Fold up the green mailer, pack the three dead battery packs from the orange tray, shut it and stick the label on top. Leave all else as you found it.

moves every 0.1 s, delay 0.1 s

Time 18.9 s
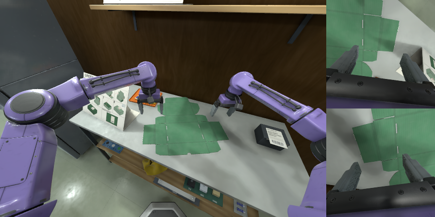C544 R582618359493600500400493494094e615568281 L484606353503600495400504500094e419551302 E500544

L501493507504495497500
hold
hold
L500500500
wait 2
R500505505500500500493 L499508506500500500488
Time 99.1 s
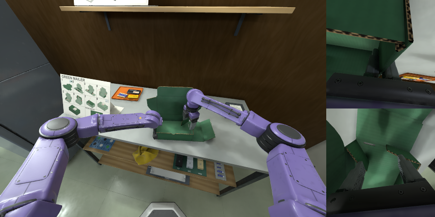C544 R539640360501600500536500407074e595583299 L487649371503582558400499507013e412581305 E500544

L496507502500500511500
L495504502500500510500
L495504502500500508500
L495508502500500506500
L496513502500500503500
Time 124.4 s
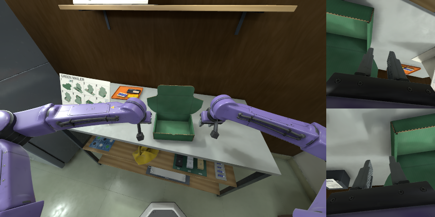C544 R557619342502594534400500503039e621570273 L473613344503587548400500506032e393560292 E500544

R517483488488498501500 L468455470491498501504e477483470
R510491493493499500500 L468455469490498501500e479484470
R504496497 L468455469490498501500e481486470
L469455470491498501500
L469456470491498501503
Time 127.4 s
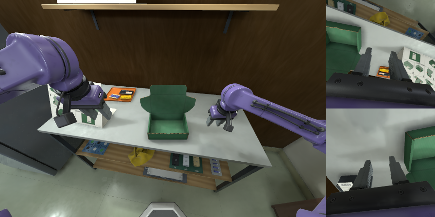C544 R562613338500598521400500501039e623568269 L445573316500597524400500501039e376547264 E500544

L501499500 B500500455
B501500450
B501500446
B500500441
B500500437
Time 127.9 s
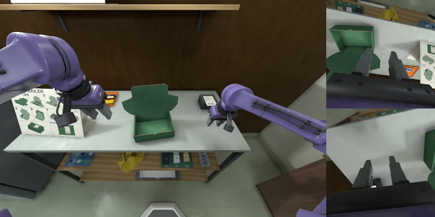C544 R563613338500598521400500501039e624568266 L445573316500597524400500501039e377547266 E500544

R501500499 B501500434
L500500500 B501500430
B501500426
B501500423
L501500500 B500500421
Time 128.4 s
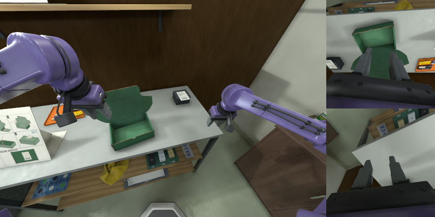C544 R563613338500598521400500501039e623568269 L445573317500597524400500501039e376547264 E500544

R500499499500501500500 B500500418
B501500417
B501500415
R500501500 L500500500 B501500413
B501500412
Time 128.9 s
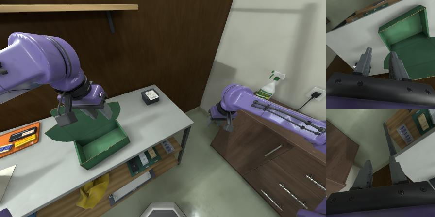C544 R563613338500598521400500502039e625568265 L445573317500597524400500501039e378547268 E500544

R501500499 B501500411
B500501411
B500501411
B501501413
B501501413
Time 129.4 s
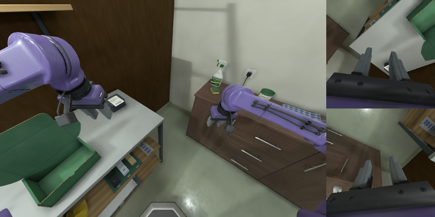C544 R563613338500598521400500502039e623568269 L445573317500597524400500501039e376547264 E500544

B501501414
B501501415
B501501418
B501501419
B501501422
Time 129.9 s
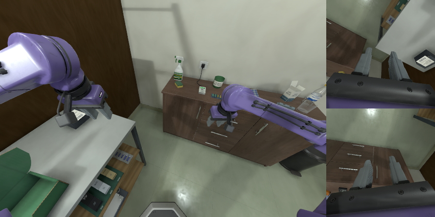C544 R563613338500598521400500502039e623568269 L445573317500597524400500501039e376547264 E500544

R499500500 B501501425
B501501429
B501501432
B501501436
B500501440
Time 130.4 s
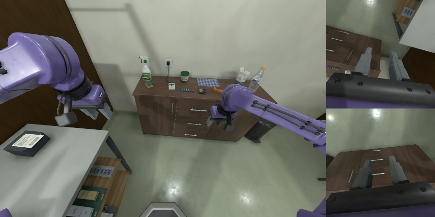C544 R563613338500598521400500502039e624568266 L445573317500597524400500501039e377547267 E500544

B500501445
L499500499 B501501449
R499499500 B501501454
B501501458
B501501463
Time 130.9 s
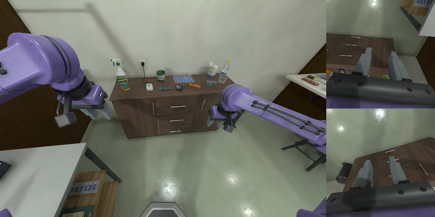C544 R563613338500598521400500502039e623568269 L445573316500597524400500501039e376547264 E500544

B501501468
B501501474
R499500500500499500500 B500501480
L499500500 B500501485
L498500499 B500501491
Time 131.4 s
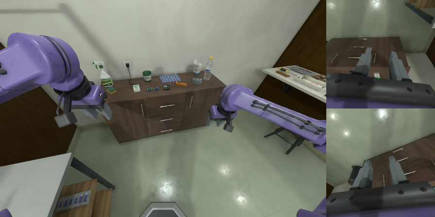C544 R563613338500598521400500501039e623568269 L445573316500597524400500501039e376547264 E500544

R499500500
B496501499
L500500500 B488501500
B478501503
B469501508
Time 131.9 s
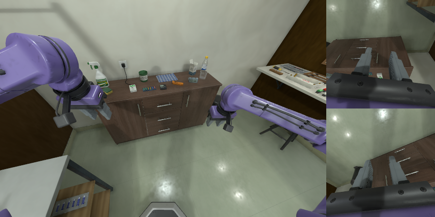C544 R562613337500598520400500501039e623567268 L445573316500597523400500501039e376547262 E500544

B460500512
B453500512
B446499511
B440499510
B435499509
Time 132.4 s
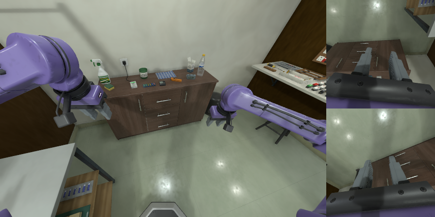C544 R562613338500598521400500501039e623567269 L445573316500597524400500501039e376547263 E500544

B432498508
B430498508
B429498505
B428498502
B429498502
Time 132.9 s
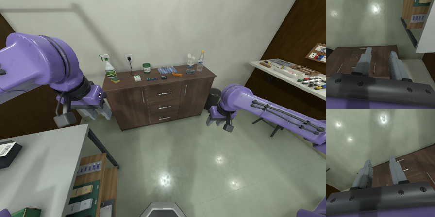C544 R562613338500598521400500501039e623568269 L445573316500597524400500501039e376547264 E500544

B432498501
B437498500
B441498499
B447499497
B454499496
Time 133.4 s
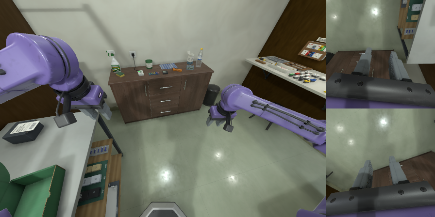C544 R562613338500598521400500501039e623568270 L445573316500597524400500501039e376547264 E500544

B462499497
B470499499
B479499498
B488499498
B496499501
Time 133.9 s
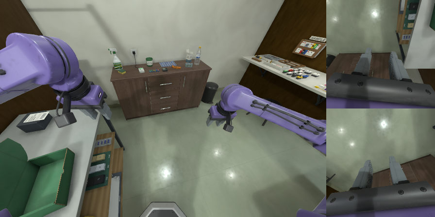C544 R562613338500598521400500501039e623568270 L445573317500597524400500501039e376547265 E500544

B500499511
B501499525
L498500500 B501499539
R497499499 B500499550
B500499559
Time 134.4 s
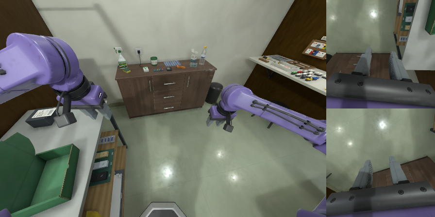C544 R562613338500598521400500501039e622567272 L445573316500597524400500501039e375547261 E500544

L499500499 B500499567
R500500501 B500499573
B500499577
R499499500 L499500499e499503502 B500499578
B501499577
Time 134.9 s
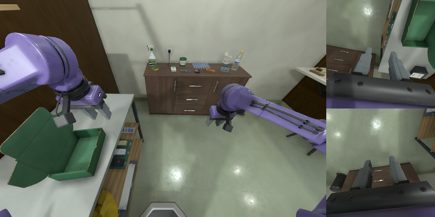C544 R562613338500598521400500501039e621567273 L444573316500597524400500501039e374548260 E500544

B501499574
B501499569
B500499562
B500499553
B501499542
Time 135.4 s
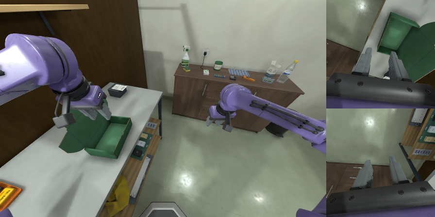C544 R562613338500598521400500501039e623567270 L444573316500597524400500501039e376548264 E500544

R501500499 L501499500 B501499529
B501499517
R503500500 L502500501
L502500500
hold
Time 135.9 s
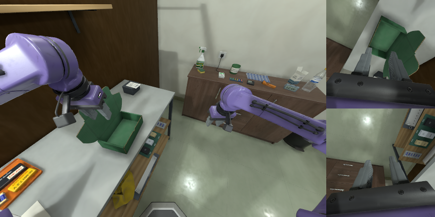C544 R562613338500598521400500501039e623567269 L445573316500597524400500501039e376548264 E500544

R500500499
hold
hold
hold
L500489500 B500500500
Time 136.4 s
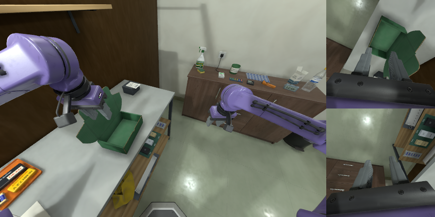C544 R562613338500598521400500501039e623568269 L445573316500597524400500501039e376548264 E500544

L500477500
L500461500
L501451500
L501443500e517472498
L500440500e520470497
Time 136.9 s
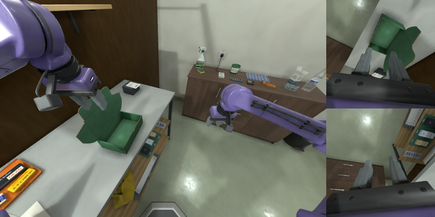C544 R562613338500598521400500501039e623568269 L445559316500597524400500501039e379542263 E500544

L500439500e522469496
L500439500e525466493
L500441499e527467491
L500446499e528469490
L500456500
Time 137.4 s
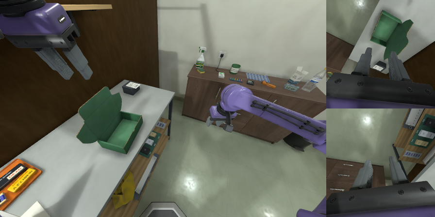C544 R562613338500598521400500501039e623568269 L445529316500597523400500501039e392525260 E500544

L500467500
L500482501
L499492500
hold
hold
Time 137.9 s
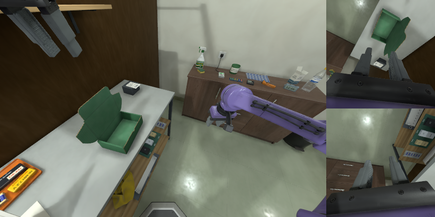C544 R562613338500598521400500501039e623568269 L445520316500597524400500501039e397520258 E500544

L500500500
hold
L500502502500499500500
L497505505498496499500
L493511509496492497500
L488518514493487496500
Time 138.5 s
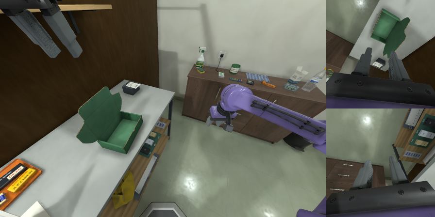C544 R562613338500598521400500501039e623568269 L444521317500597523400501498039e397520258 E500544

L484525520491482495500
L479532524489476494500e497504505
L473539527487471493500e496505504
L467545529487467493500e495506504
L460552530486463493500e494508506
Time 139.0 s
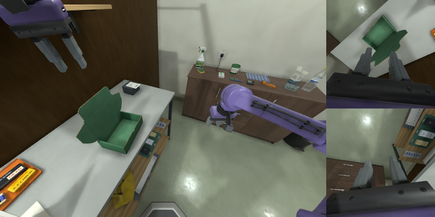C544 R562613338500598521400500501039e623568269 L435535327504600507407506463039e396522260 E500544

L453558530486459494500e493509507
L445564528486456495500e492510507
L437568524487453497500e491511506
L430572517487451499500e490511505
L422574509488449502500e489511504
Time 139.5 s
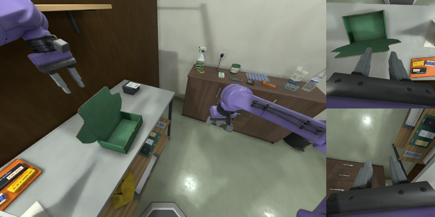C544 R562613338500598521400500501039e623567269 L412563340514599490451498413039e393526263 E500544

L415575500489449505500e489511503
L410574490490450508500e489512501
L407570479491452511500e490511500
L406565468492454513500e491510499
L407558459492457515500e491509498
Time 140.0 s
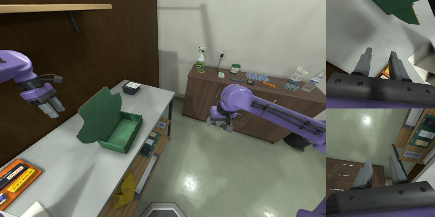C544 R562613338500598521400500501039e623568269 L373596337515598485527481406039e388531265 E500544

L410550451493461517500e492508498
L416541446493465518500e493506497
L423532444494469518500e494505497
L432523445494473517500
L442517448495477516500
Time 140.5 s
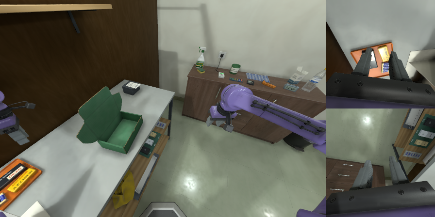C544 R562613338500598521400500501039e623568269 L335616315501598479578486439039e384535265 E500544

L453511454496482514500
L463507462497487512500
L474503472497491509500
L485501483498494505500
L493500493
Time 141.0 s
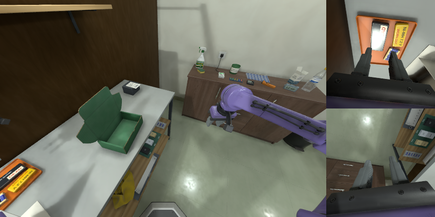C544 R562613338500598521400500501039e623568269 L316621297489595472592499461039e382537263 E500544

L498500498
hold
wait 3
L501499501
hold
hold
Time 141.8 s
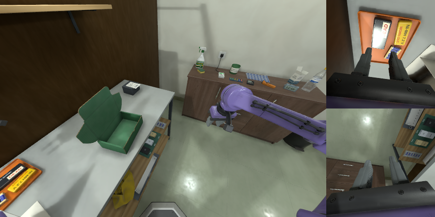C544 R562613338500598521400500501039e623568269 L315621296489595472593500462039e382537263 E500544

hold
L498510496500500501507
L496522493500500501518
L494535488
L492543487500500500511
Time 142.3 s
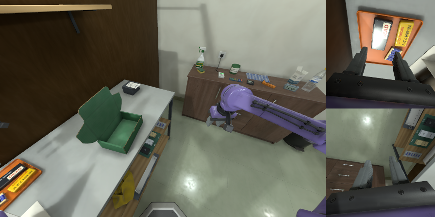C544 R562613338500598521400500501039e623568269 L314627294488595471593500462057e381539264 E500544

L491548485
L491548486500501500503
L493542489e488523499
L496536492e490521499
L498529496e493517500
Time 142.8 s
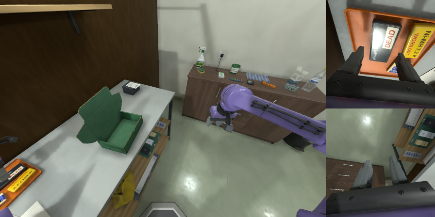C544 R562613338500598521400500501039e623568269 L311646289488595471592500461072e377548265 E500544

L499523499e495514502
L500513500
hold
L500501500
L500500500500500500474
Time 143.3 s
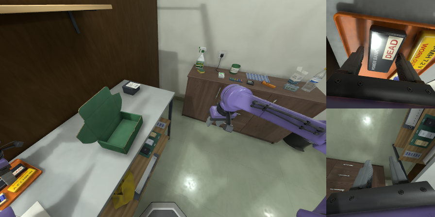C544 R562613338500598521400500501039e623568269 L310653288488595471592500461072e374553265 E500544

hold
hold
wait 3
L500489500
L501477501
L506462503
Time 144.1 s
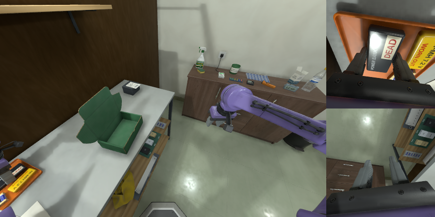C544 R562613338500598521400500501039e623568269 L310653288488595471592500461057e374553265 E500544

L513454506500502500500
L524451510500504500500e521460495
L534453515500506500500e525458495
L541455518499507500500e532458500
L543455520499508500500e538460505
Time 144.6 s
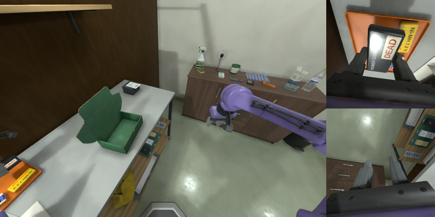C544 R562613338500598521400500501039e623568269 L317634292486595473590501457057e382538263 E500544

L543455520499508500500e542463508
L544456519500508499500e543467506
L545457519500508499500e545470506
L545458519500508499500e547474505
L546459519499508500500e551478506
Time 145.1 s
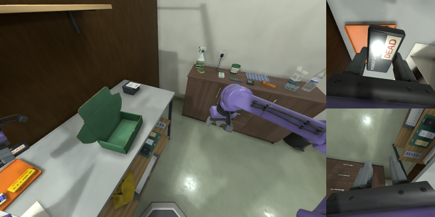C544 R562613338500598521400500501039e623568269 L337614300483595474584501446057e400521265 E500544

L547460519499508500500e549481503
L549461520499509500500e550484502
L549462519500509499500e551487502
L550463519500509499500e552491501
L550464519500509499500e552495501
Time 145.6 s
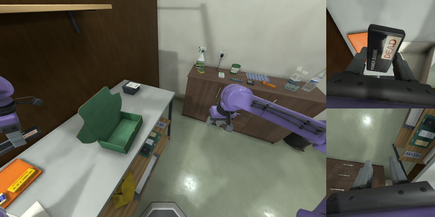C544 R562613338500598521400500501039e623568269 L360595309479595477576501435057e428511266 E500544

L551465520499510500500e547496496
L552467520499511500500e539497491
L553469519499511499500
L554471519500512499500
L555473520500512499500e521497485
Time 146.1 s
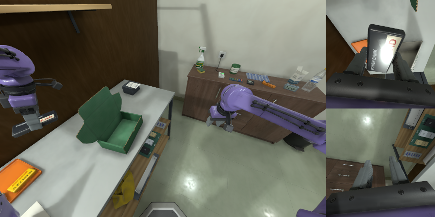C544 R562613338500598521400500501039e623567269 L380581317475595480566501424057e443510263 E500544

L556475520500513499500e519498486
L558479521499514499500e518499489
L559483522500515500500e518501492
L559491523500517500500e507499492
L559498524500518500500e496498495
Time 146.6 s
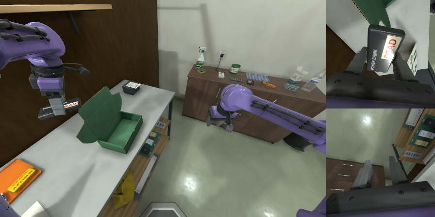C544 R562613338500598521400500501039e623568269 L406571326472595485549501413057e453509257 E500544

L556509526499520499500e488497501
L552519528500521499500e489500508
L545532529500521499500e493504516
L538542529500520499500e491506522
L530549529500519499500e491509527
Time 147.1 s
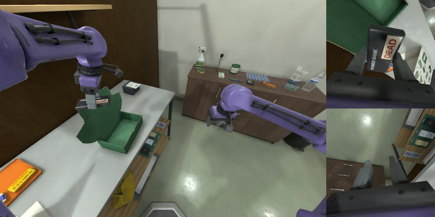C544 R562613338500598521400500501039e623568269 L430576338469595494520500402057e451509259 E500544

L522553529501518499500e494512530
L515556529501516499500e499516533
L510557529501515500500e501519535
L507557529501514500500
L505557529501513500500
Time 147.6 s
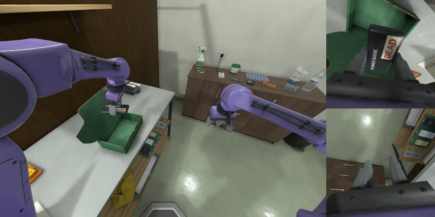C544 R562613338500598521400500501039e623568269 L439602352469595502492500400057e449517276 E500544

L503556529500512500500
L502553528500510500500
L501545524501509499500
L501534518501507499500
L501520510
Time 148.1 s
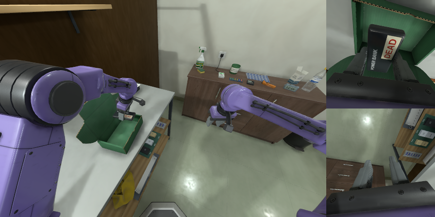C544 R562613338500598521400500501039e623568269 L440625364470595507476500403057e450530289 E500544

hold
hold
hold
hold
hold
L499508500
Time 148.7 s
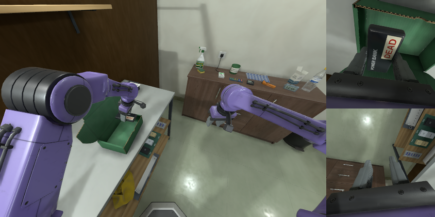C544 R562613338500598521400500501039e623568269 L440629366470595508474500404057e450531291 E500544

L498518500
L497529500e499514511
L497535501e500518513
L497537500e501520513
L497536500e502520512
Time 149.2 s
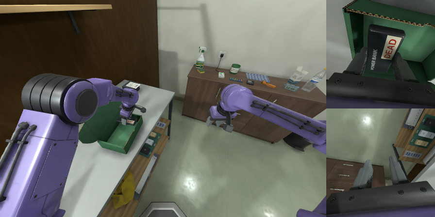C544 R562613338500598521400500501039e623568269 L439641366470595508474500403057e450537295 E500544

L498529499e502517510
L500523499e502514508
L500517500e502511506
L500515500501500500510e502509505
L500510500500500500506e501506503
